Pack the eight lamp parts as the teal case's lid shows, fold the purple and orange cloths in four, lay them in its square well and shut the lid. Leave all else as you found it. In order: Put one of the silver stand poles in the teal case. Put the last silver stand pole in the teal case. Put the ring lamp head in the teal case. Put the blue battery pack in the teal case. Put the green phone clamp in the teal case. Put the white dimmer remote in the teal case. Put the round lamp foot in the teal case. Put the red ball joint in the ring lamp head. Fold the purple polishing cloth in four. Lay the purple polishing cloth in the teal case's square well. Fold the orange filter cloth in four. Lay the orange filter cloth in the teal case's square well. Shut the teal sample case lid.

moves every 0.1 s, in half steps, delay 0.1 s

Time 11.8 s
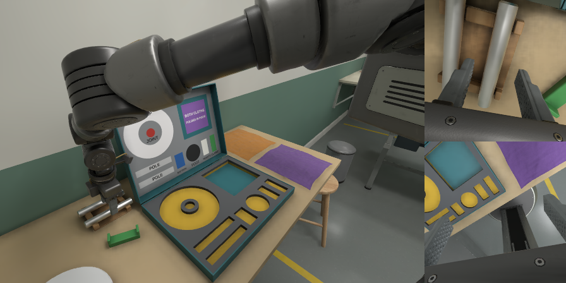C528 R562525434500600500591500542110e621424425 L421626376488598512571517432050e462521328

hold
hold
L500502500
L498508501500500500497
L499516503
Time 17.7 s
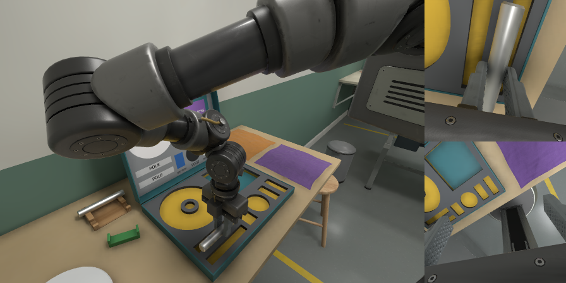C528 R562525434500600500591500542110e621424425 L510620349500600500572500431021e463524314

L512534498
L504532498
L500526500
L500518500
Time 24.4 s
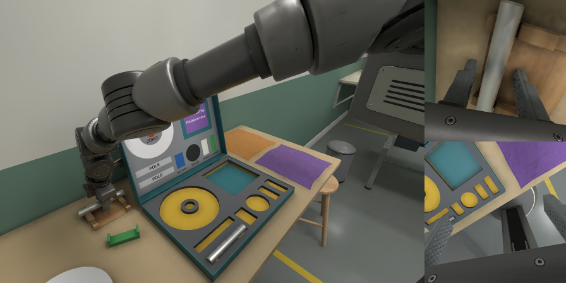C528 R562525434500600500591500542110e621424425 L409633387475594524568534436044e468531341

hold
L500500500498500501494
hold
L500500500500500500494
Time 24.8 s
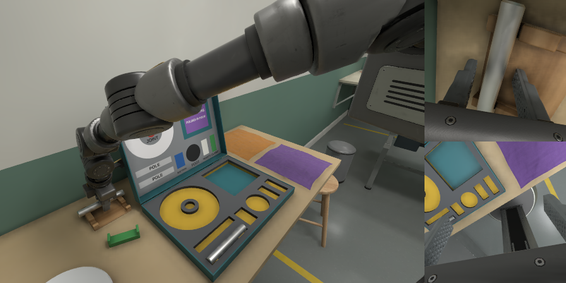C528 R562525434500600500591500542110e621424425 L409633387475594523568534435043e468532342

L500500500500500500494
hold
L500498500500500500494
hold
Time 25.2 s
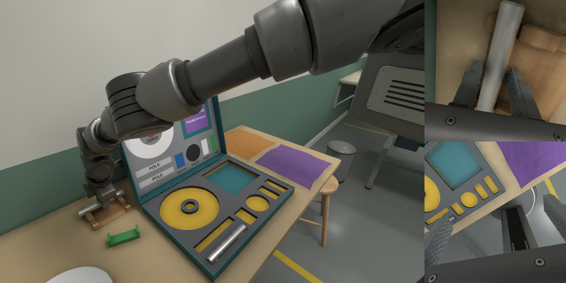C528 R562525434500600500591500542110e621424425 L409634387475594523568534435026e468532342

L500498500500500500494
hold
L500500500500500500494
hold
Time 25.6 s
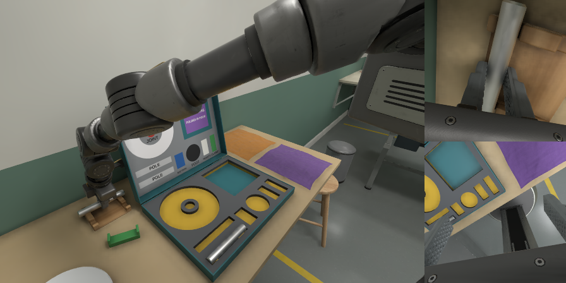C528 R562525434500600500591500542110e621424425 L409633387475594523568534435021e468532342

L502500499500500500494
hold
hold
L500500500
hold
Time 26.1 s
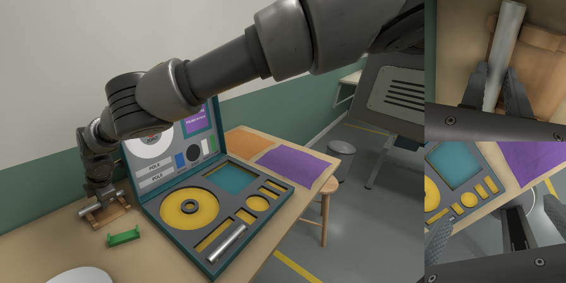C528 R562525434500600500591500542110e621424425 L409633387475594523568534435021e468532342

hold
L502494499
L503486496
L504470491
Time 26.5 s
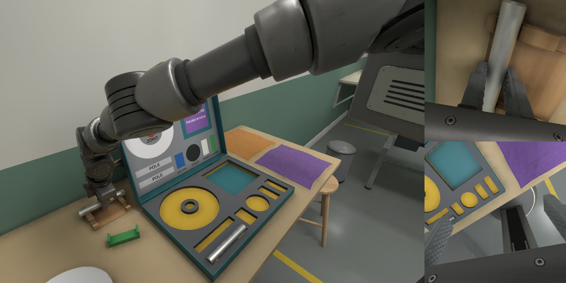C528 R562525434500600500591500542110e621424425 L409633387475594523568534435021e468532342

L509458488
L514446481
L522444474
L540448460497500495500
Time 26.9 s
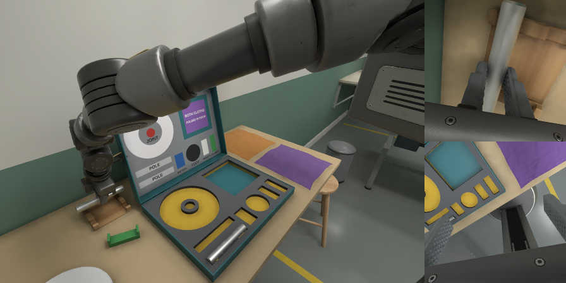C528 R562525434500600500591500542110e621424425 L411625384475594523568534435021e464525332

L561456441492500490500
L580466429489500488500
L589474421488500486500
L595482420487502484500
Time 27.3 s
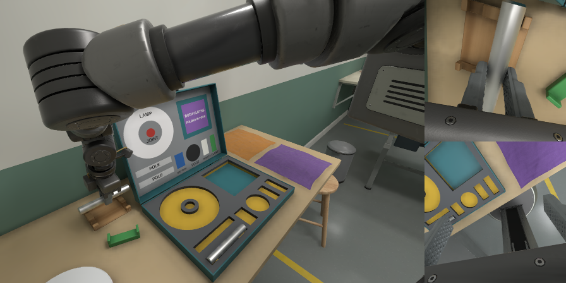C528 R562525434500600500591500542110e621424425 L422617373480596519570528434021e461516317

L597484424487502484500
L606490435488500486500
L611494448489500488500
L617502468492500489500
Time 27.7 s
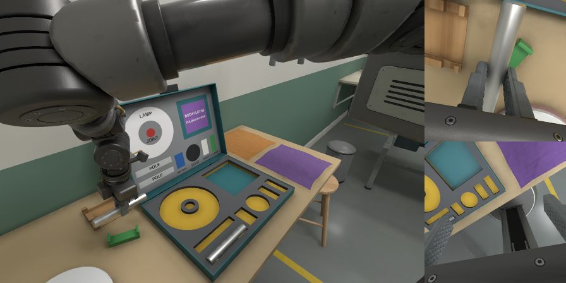C528 R562525434500600500591500542110e621424425 L443614359489599510572515432021e461509303

L620506482492500490500
L621510493493500492500e499508510
L622510497494500494500
L621510500494500494500
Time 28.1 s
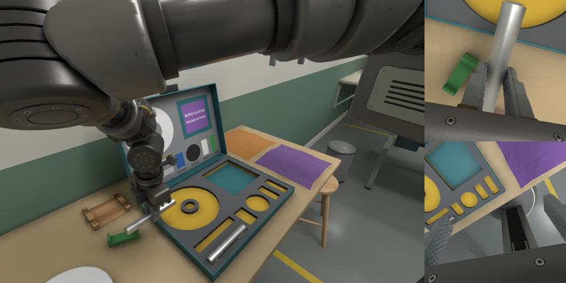C528 R562525434500600500591500542110e621424425 L463615356493600506572510431021e461509302

L622510497494500494500
L622510497494500494500
L618510499494500494500
L614516499494500494500
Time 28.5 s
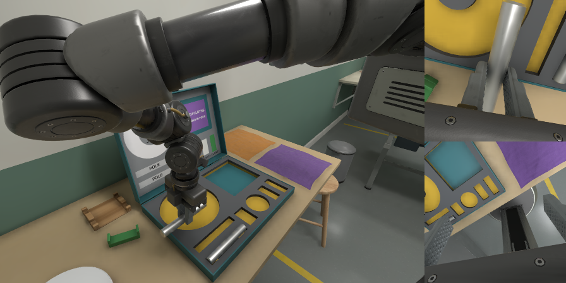C528 R562525434500600500591500542110e621424424 L486617356496600503573505431021e461514307

L602520499494500494500
L574528498
L543534499
L518538499
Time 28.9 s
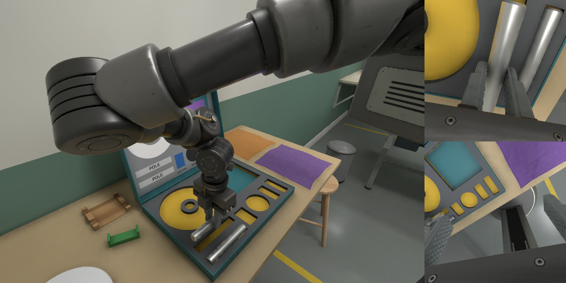C528 R562525434500600500591500542110e621424424 L503621356499600500573501431021e463524316

L506536499
L500528500
L498518501
L500510500
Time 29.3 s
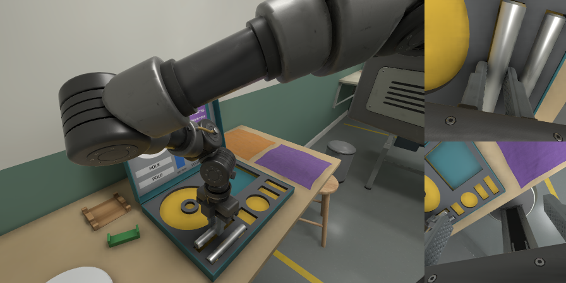C528 R562525434500600500591500542110e621424424 L504628356500600500573501431021e465529317

hold
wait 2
L500500500
L500502500
L502504499
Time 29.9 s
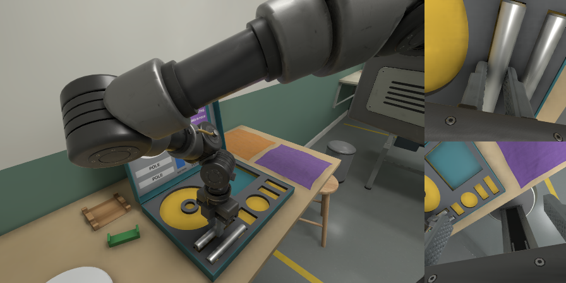C528 R562525434500600500591500542110e621424424 L504629356500600500573501431021e465529317

L503506501
L500506500
L500504500e498496505
L500502500
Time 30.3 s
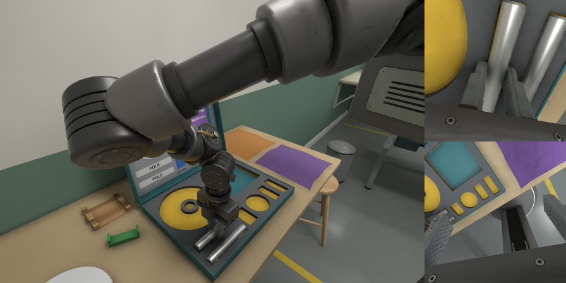C528 R562525434500600500591500542110e621424424 L505630356500600500573501431021e465530317

hold
hold
hold
L502500499500500500510
L500500500500500500509
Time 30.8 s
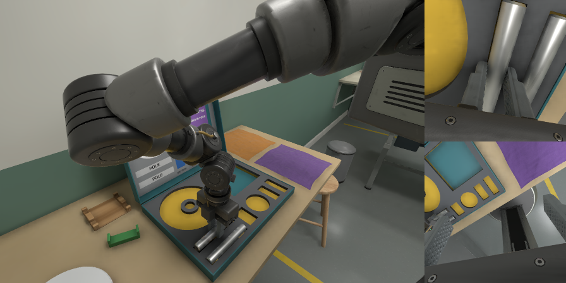C528 R562525434500600500591500542110e621424425 L504630356500600500573501431021e465529318

hold
hold
L500500500
hold
hold
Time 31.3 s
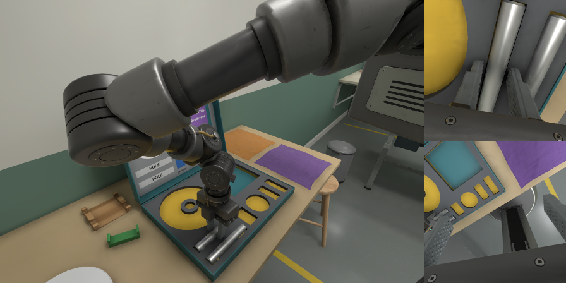C528 R562525434500600500591500542110e621424425 L504630356500600500573500431030e465529318

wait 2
L500488500
L499474498500502500505
L496454497
L490442494499502498508
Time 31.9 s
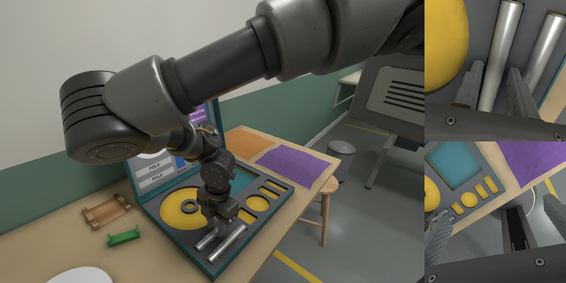C528 R562525434500600500591500542110e621424425 L504627356500600500572500431035e465528318

L475442488499514498500
L461452483500528500504
L447464474500538500500
L438470470500540500503
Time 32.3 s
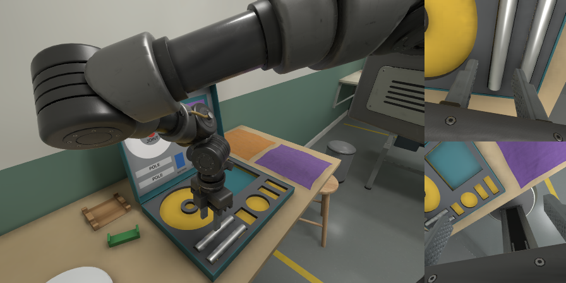C528 R562525434500600500591500542110e621424425 L499617353500600500564500423042e462520314

L434472468500542500500
L434472468500542500503
L434472468500542500500
L434474468500542500504
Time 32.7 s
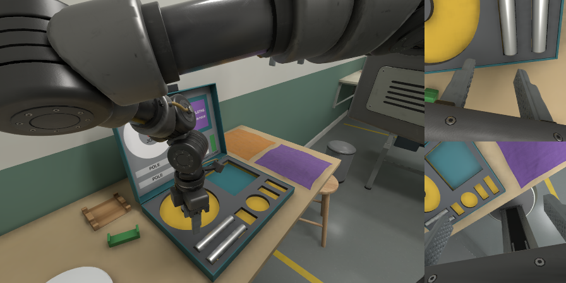C528 R562525434500600500591500542110e621424425 L487612347500600500541500409048e461510303

L434474468500542500500
L434474468500542500503
L434474468500544500500
L437476468500544500503
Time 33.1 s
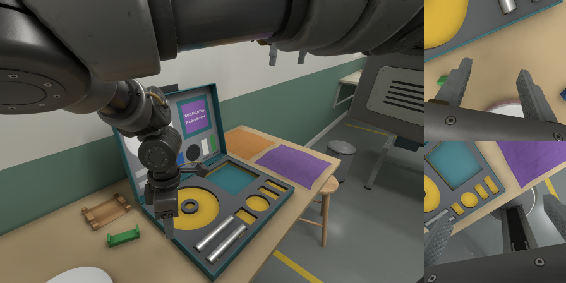C528 R562525434500600500591500542110e621424425 L474607341501600500514500401055e462502294

L438476470501542502500
L441478471501542502503
L442482470500542500500
L441484466500542500503
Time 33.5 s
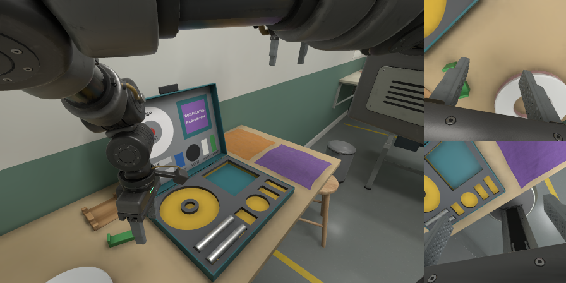C528 R562525434500600500591500542110e621424425 L463602335500600500486500401061e464495288

L437486464500542500500
L439488463500542500503
L441492464498544501500
L445496466500542500500
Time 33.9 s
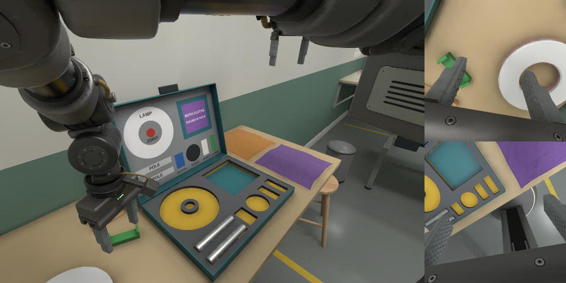C528 R562525434500600500591500542110e621424425 L451600328501600500459500409067e465491284

L448498467500542500500
L450500468501540502503
L461500474501532502500
L473500480500522500500
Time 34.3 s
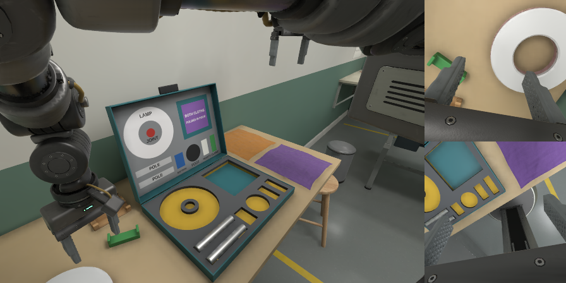C528 R562525434500600500591500542110e621424425 L441600322500600500436500423070e466490283

L486498492500512500500
hold
hold
hold
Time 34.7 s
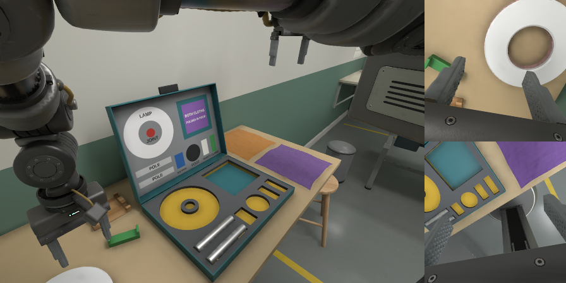C528 R562525434500600500591500542110e621424425 L438600321500600500431500428070e466490283

L502500499
L502508499
L499522498
L500550500
L499578498
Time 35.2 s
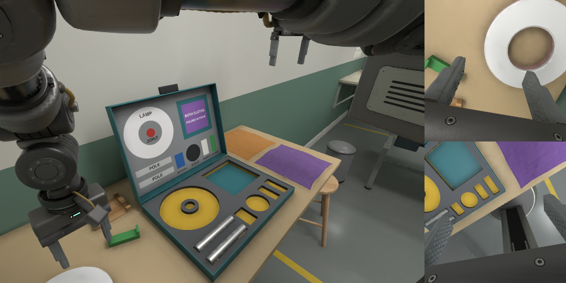C528 R562525434500600500591500542110e621424425 L438601321500600500431500428070e465490284

L500598500
L497602499499498503500
L499590498
L502572499
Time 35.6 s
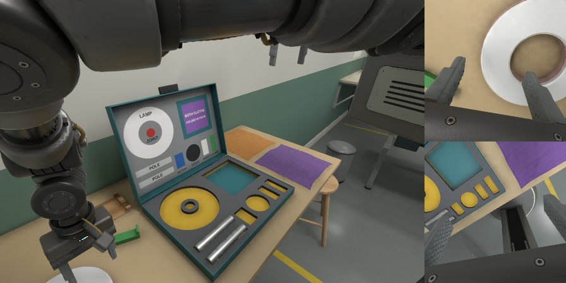C528 R562525434500600500591500542110e621424425 L438618320500600500431500428070e463500290

L502554499
L501548502e498530526
L500542500
L498530501
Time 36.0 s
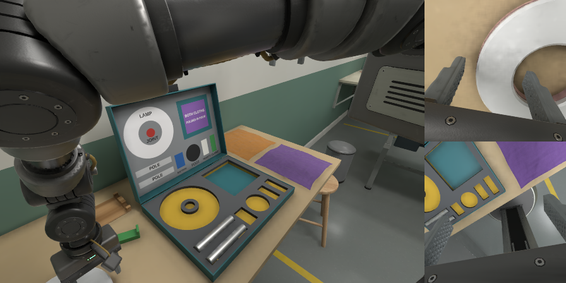C528 R562525434500600500591500542110e621424425 L438630320500600500431500427070e463509295

L500518500
hold
hold
hold
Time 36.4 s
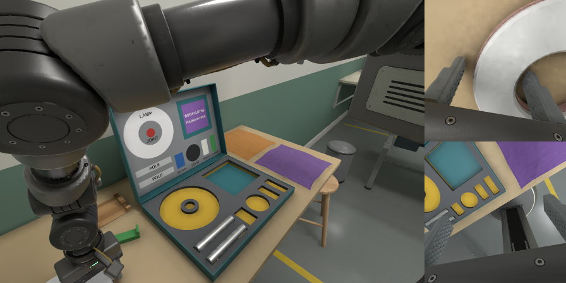C528 R562525434500600500591500542110e621424425 L438635320500600500431499427070e463512298

L500500500500500500493
L500500500
hold
L500500500500500500493
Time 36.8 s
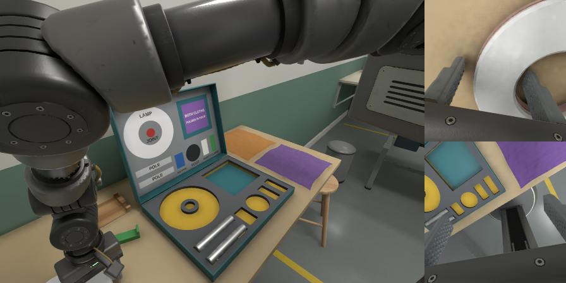C528 R562525434500600500591500542110e621424425 L438635320500600500431500427066e463512298

L500498500500500500493
L502498499500500500493
L502498499500500500493
L500500500500500500493
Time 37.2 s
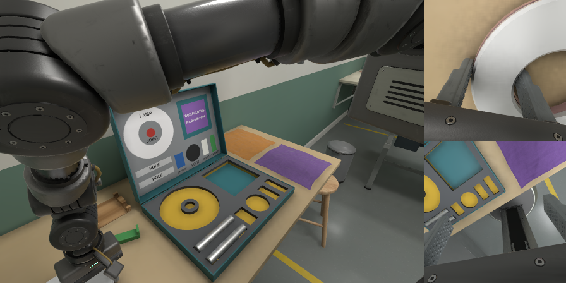C528 R562525434500600500591500542110e621424425 L438635320500600500431500427053e463512298

hold
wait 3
L500492500
L500482500
L500464500
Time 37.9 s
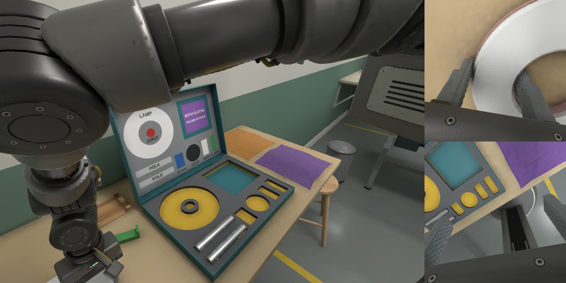C528 R562525434500600500591500542110e621424425 L438634320500600500431500427052e463511297

L503450501
L504436503
L510436510500502500500
L524446532
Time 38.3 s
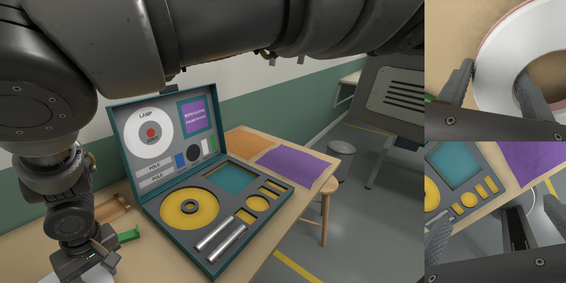C528 R561525434500600500591500542110e621424425 L438626320500600500431500427052e463505294

L541462555
L557478574
L563490582
L565498585
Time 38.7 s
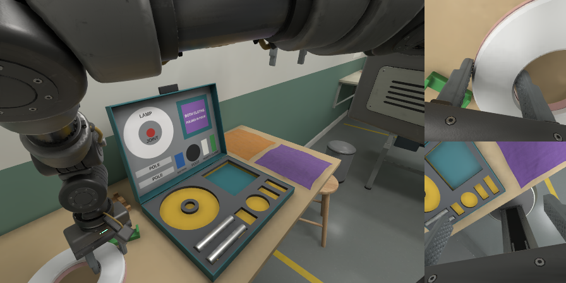C528 R562525434500600500591500542110e621424425 L445618329500600500431500428052e463502292

L565500585
L565500585
L564500583
L566500583
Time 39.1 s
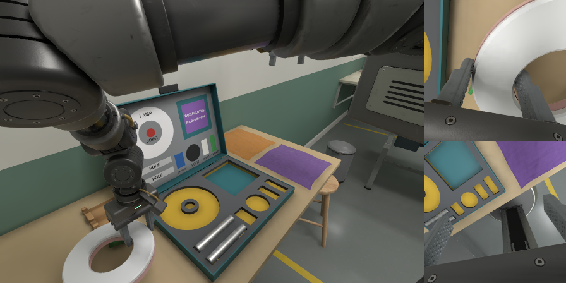C528 R562525434500600500591500542110e621424425 L457618345500600500431500428052e461507300

L567498584
L567498584e496532573
L565498585
L564498583
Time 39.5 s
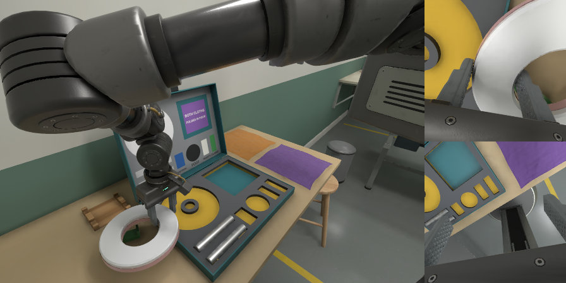C528 R562525434500600500591500542110e621424425 L469618361500600500431500428052e461514311

L567498584
L566500583
L566500583
L564500583
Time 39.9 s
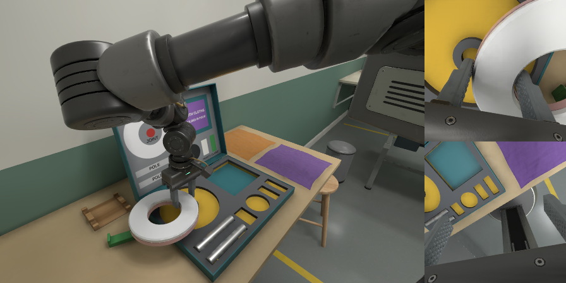C528 R562525434500600500591500542110e621424425 L482618377500600500431500428052e462520327

L563502582498500501500
L554508569
L540518551
L523528529
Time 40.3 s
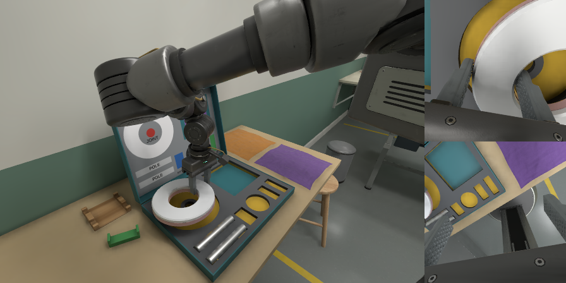C528 R562525434500600500591500542110e621424424 L493619392500600500431500428052e466527343

L508534511
L503530501
L499520498
L500508500
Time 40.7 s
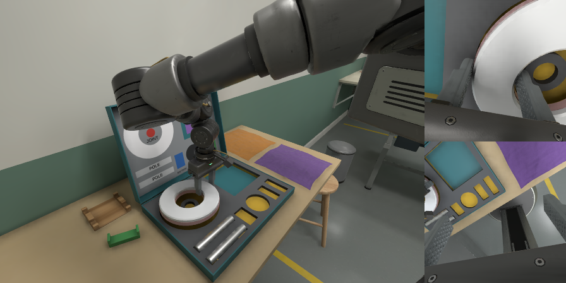C528 R562525434500600500591500542110e621424425 L496625395500600500431500428052e469531347

hold
hold
hold
hold
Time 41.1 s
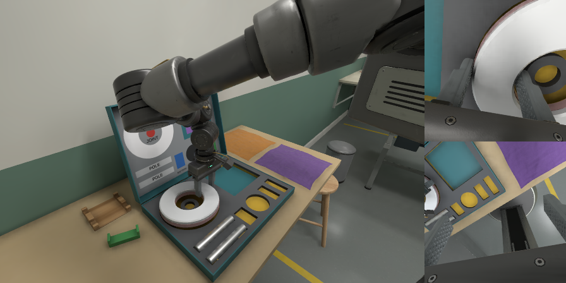C528 R562525434500600500591500542110e621424425 L496626396500600500431500428052e469531347

L500500500
L498504501
L499506503
L500508500
L500508500
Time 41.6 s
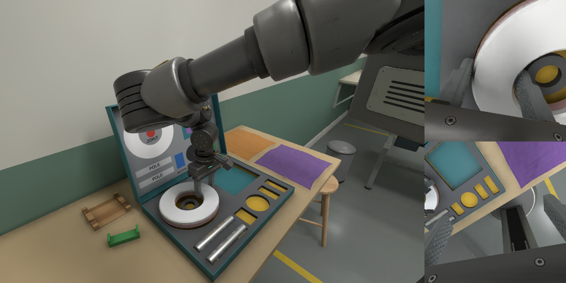C528 R562525434500600500591500542110e621424425 L496627396500600500431500428052e470532348

L501508497
L500508500
L500506500
L500506500
